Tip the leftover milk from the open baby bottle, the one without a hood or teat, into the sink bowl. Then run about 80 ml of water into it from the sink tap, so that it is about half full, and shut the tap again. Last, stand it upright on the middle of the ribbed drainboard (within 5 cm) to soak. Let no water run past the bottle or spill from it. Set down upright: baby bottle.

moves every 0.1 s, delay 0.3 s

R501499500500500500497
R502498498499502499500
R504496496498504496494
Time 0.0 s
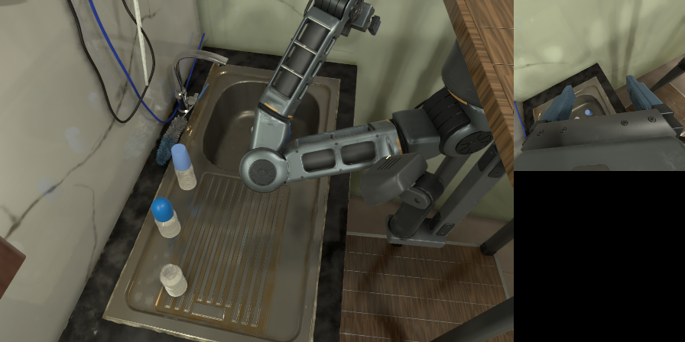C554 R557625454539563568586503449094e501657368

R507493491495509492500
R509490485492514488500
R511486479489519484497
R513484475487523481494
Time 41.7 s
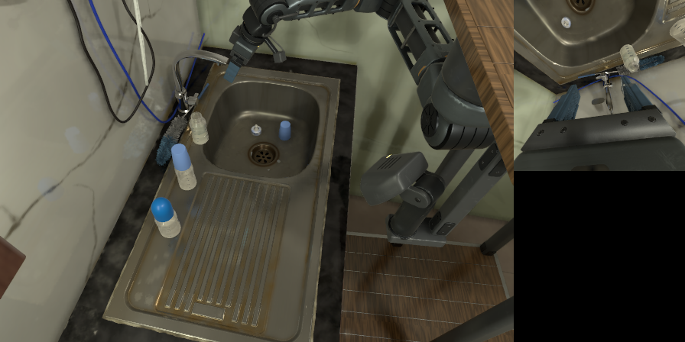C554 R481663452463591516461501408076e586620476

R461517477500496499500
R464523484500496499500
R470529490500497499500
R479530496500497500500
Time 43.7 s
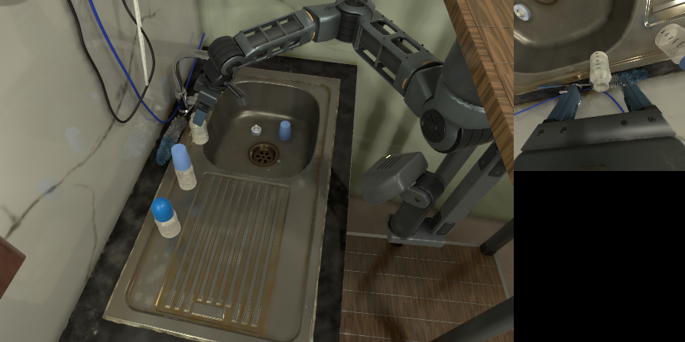C554 R457688436464593511471500404076e559632470

R490529503500500500496
R491524502500500501495
R493520502
R496513502500500500500
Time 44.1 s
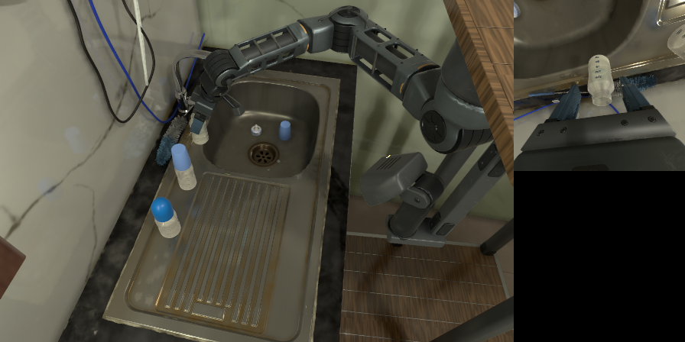C554 R453699438464593511472500404072e556639468

R497507501
R499502499
hold
hold
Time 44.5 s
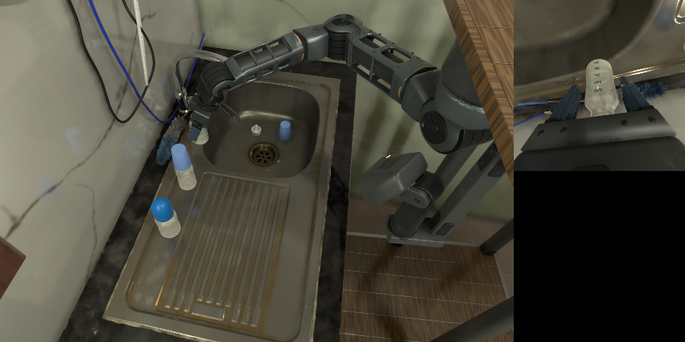C554 R450707439464593511472500404068e554644467

R501498500500500500496
hold
R501498499500500500496
R501498499
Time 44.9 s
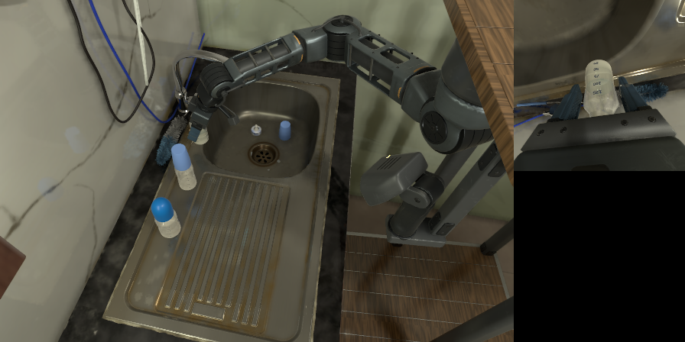C554 R450708438464593511472500404064e553644466

R501498499500500501496
hold
R501498500500500500496
hold
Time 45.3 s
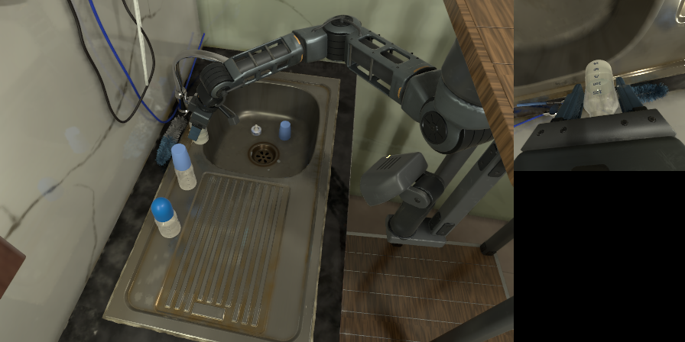C554 R450708438464593510472500404056e553644466

R500498499500500500496
hold
R501498499500500500496
R501498500500500500505
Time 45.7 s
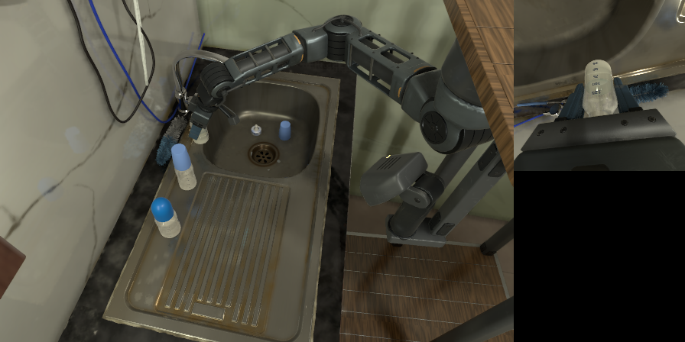C554 R450708439464593510472500404052e554644466

hold
hold
R501498499
hold
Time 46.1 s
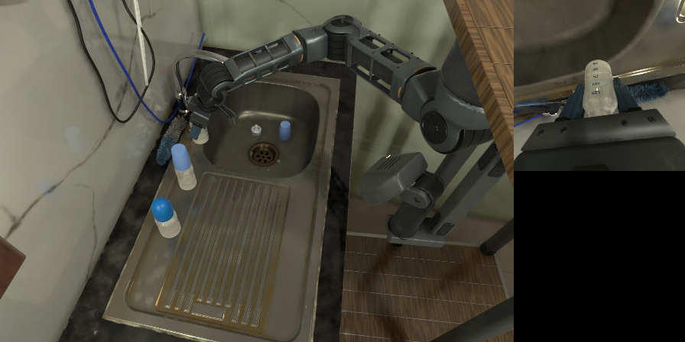C554 R450708439464593510472500404051e554644466

hold
hold
R501498498
hold
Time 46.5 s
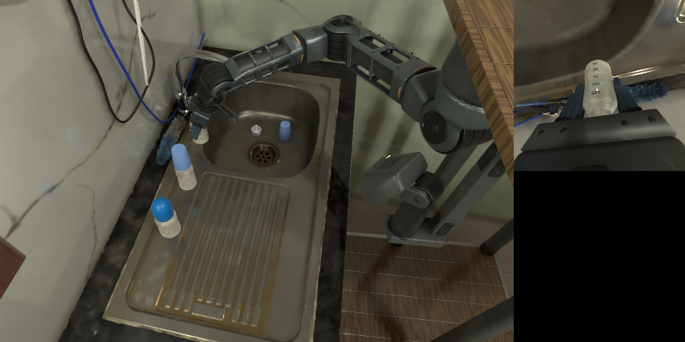C554 R450708439464593510472500404051e554644466

hold
hold
R501496499
R503493498
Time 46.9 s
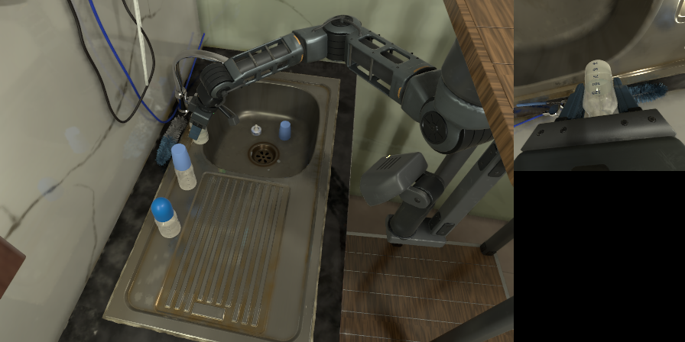C554 R450708438464593510472500404051e553644466

R505490495500499500500
R508489490500496500500
R511487483500493499500
R515486475500491498500
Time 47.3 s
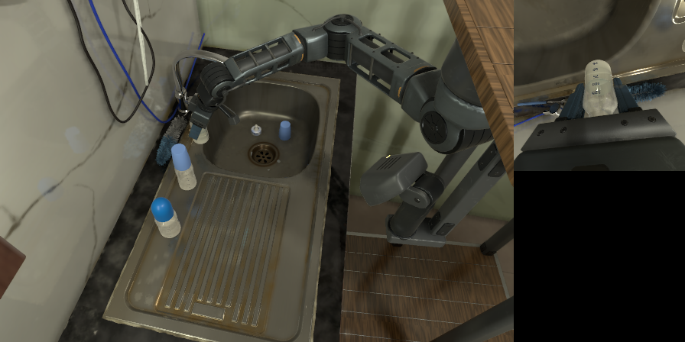C554 R450706438464593510472500404051e554644466

R518487466500488498500e501495501
R520489459500485498500e500498500
R521491454500482498500
R522493451500481498500
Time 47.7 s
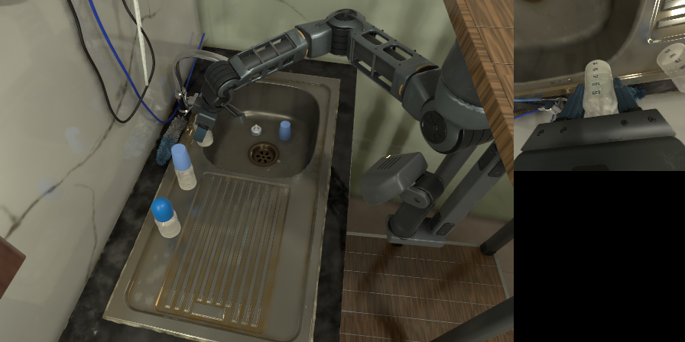C554 R455702430465593507483500402051e555641467

R521495449500480498500
R520496448499480498500
R518498448499480499500
R517499448499480499500e483503491
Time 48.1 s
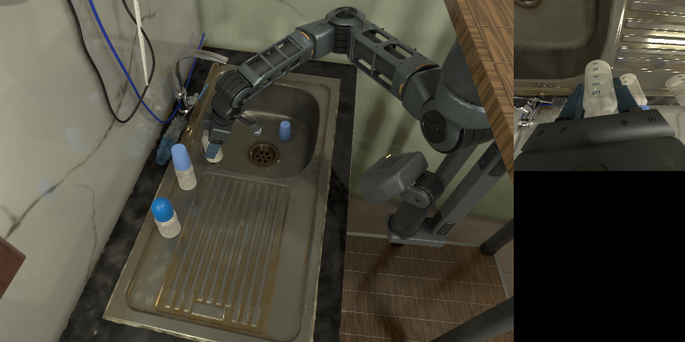C554 R464699410466594498509501400051e555639467

R516501447499480500500e480506488
R514502446499481501500e478508486
R513502446499481501500e475507483
R513503447499481501500
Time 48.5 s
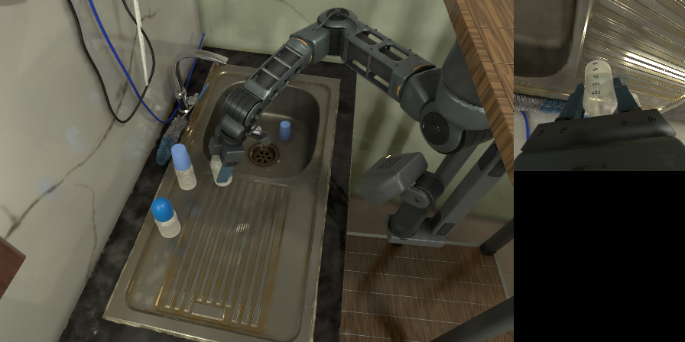C554 R471699389470595487537500407051e549638465

R512505450499482502500
R511506455499484502500
R510507461499487501500
R509507469499491501500
